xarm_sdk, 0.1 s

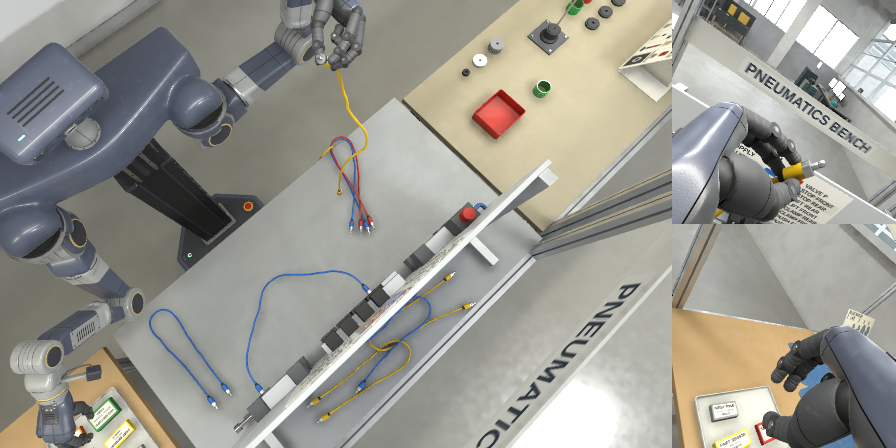R 414 -458 1151, 22 -17 -96, 73 -62 28, 27, tips 15 26 125, 24 68 126, 6 68 125, -10 40 66, -22 39 60. L 311 397 1600, 50 -84 -23, -87 -48 -14, 8, tips 14 -36 124, 25 -59 126, 5 -58 125, -10 -43 56, -22 -42 50. Base. Camera 630 126 2173, -18 16 -97, 67 74 0
right.set_servo_cartesian([414.4, -457.6, 1151.0, 163.8, -1.0, 49.9])
right.set_gripper_position(238)
right.move_thumb(14.7, 26.1, 124.6)
right.move_index(24.0, 68.0, 125.5)
right.move_middle(6.2, 67.9, 125.4)
right.move_ring(-9.9, 39.9, 66.1)
right.move_little(-21.5, 39.4, 59.8)
left.set_servo_cartesian([311.1, 397.3, 1599.7, -149.8, -74.4, -90.4])
left.set_gripper_position(69)
left.move_thumb(13.8, -35.6, 123.7)
left.move_index(25.3, -58.6, 125.5)
left.move_middle(5.1, -58.1, 124.8)
left.move_ring(-10.4, -43.2, 55.6)
left.move_little(-21.9, -41.9, 50.4)
base.move(0.0, 0.0, 0.0)

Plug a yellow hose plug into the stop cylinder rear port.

left.set_gripper_position(0)
left.move_thumb(17.6, -59.7, 113.7)
left.move_index(21.7, -44.5, 119.9)
left.move_middle(5.0, -46.5, 118.9)
